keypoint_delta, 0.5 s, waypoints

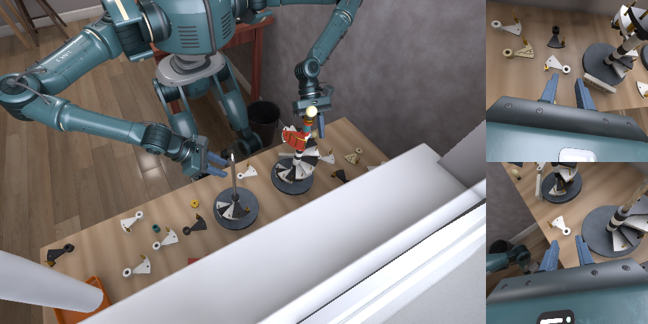R -66 608 397, 71 70 5, 7 1 -100, 32. L 231 613 524, 17 70 -69, -97 0 -24, 32. Base. Camera 677, -1 82 57, 100 1 0

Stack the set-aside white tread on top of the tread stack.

R502503499498501507502501508 L500500500 B500500500
